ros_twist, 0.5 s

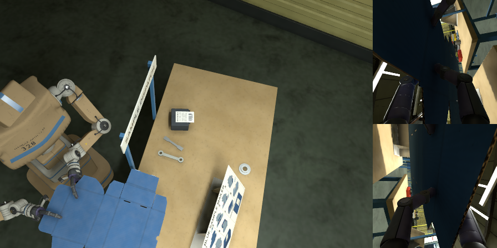R 532 -202 1044, 88 42 23, -23 -4 97, 0, tips 0 -5 144, 0 7 146. L 516 -84 1040, 82 -54 18, 24 4 -97, 0, tips 0 6 145, 0 -7 146. Base. Camera 1076 -66 2525, -24 38 -89, 78 63 6

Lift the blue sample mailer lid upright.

right_twist: {linear: {x: 0.004, y: 0.004, z: -0.001}, angular: {x: 0.00, y: 0.00, z: 0.00}}
right_gripper: {position: 0.000}
right_thumb: {thumb_x: 0.000, thumb_y: 0.000, thumb_z: 0.000}
right_index: {index_x: 0.000, index_y: 0.000, index_z: 0.000}
left_twist: {linear: {x: 0.004, y: 0.005, z: -0.001}, angular: {x: 0.00, y: 0.00, z: 0.00}}
left_gripper: {position: 0.000}
left_thumb: {thumb_x: 0.000, thumb_y: 0.000, thumb_z: 0.000}
left_index: {index_x: 0.000, index_y: 0.000, index_z: 0.000}
cmd_vel: {linear: {x: -0.041, y: -0.022}, angular: {z: 0.000}}
